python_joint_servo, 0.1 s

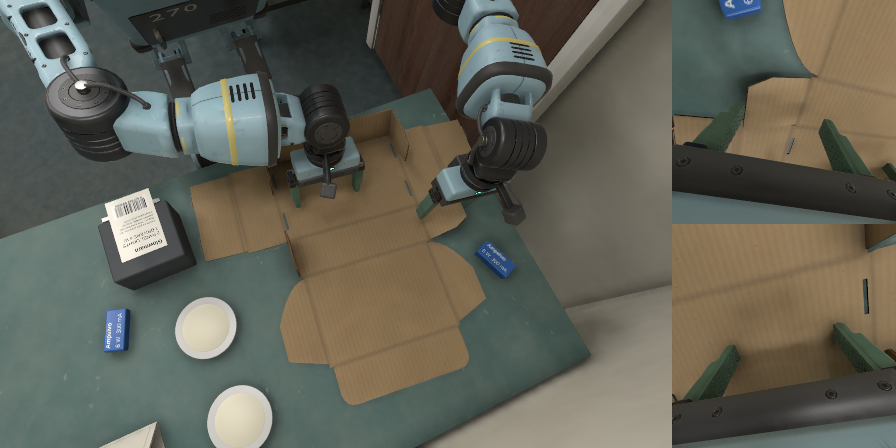R joints 127 -4 -98 74 -94 82 -94, 537 91 16, 17 -2 -98, -11 -99 0, 109. L joints 125 34 -89 58 -81 89 -161, 661 276 49, -1 -16 -99, -10 -98 16, 86. Torso joints 305. Base. Camera 820 -54 738, -28 18 -94, 41 91 5
right.servo_j([2.224, -0.075, -1.718, 1.297, -1.641, 1.428, -1.645])
right.gripper.move(0.109)
left.servo_j([2.176, 0.585, -1.557, 1.020, -1.418, 1.546, -2.811])
left.gripper.move(0.086)
torso.move(0.305)
base.move(0.000, 0.000, 0.000)

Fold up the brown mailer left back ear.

right.servo_j([2.196, -0.076, -1.735, 1.290, -1.655, 1.398, -1.643])
left.servo_j([2.182, 0.577, -1.510, 0.989, -1.350, 1.570, -2.825])
left.gripper.move(0.075)
torso.move(0.304)
